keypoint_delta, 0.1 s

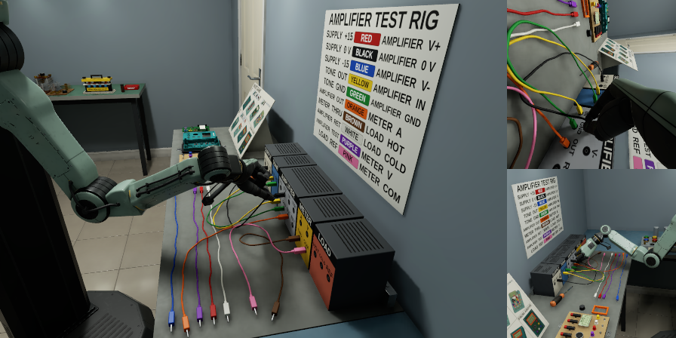R 52 479 805, 74 67 9, -13 0 99, 0, tips 20 45 148, 23 62 150, 8 53 79, -13 49 71. Base. Camera 576, 0 44 90, 100 -1 0

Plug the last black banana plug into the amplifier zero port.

R510500502500500500500500500t503529487i506467483m500500497r500501497 B500500500
